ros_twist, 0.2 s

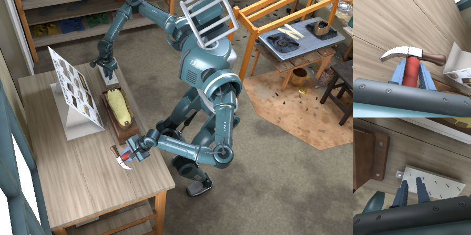R 446 -307 67, -1 0 -100, 50 -86 -1, 20. L 526 249 88, 48 -30 -82, 22 -87 44, 30. Base. Camera 763 1140 1476, -30 -57 -77, -91 40 7

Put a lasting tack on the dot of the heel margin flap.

right_twist: {linear: {x: 0.000, y: 0.000, z: 0.000}, angular: {x: 0.00, y: 0.00, z: 0.00}}
right_gripper: {position: 0.020}
left_twist: {linear: {x: -0.017, y: -0.001, z: 0.046}, angular: {x: -0.56, y: 0.60, z: 0.75}}
left_gripper: {position: 0.000}
cmd_vel: {linear: {x: 0.000, y: 0.000}, angular: {z: 0.00}}
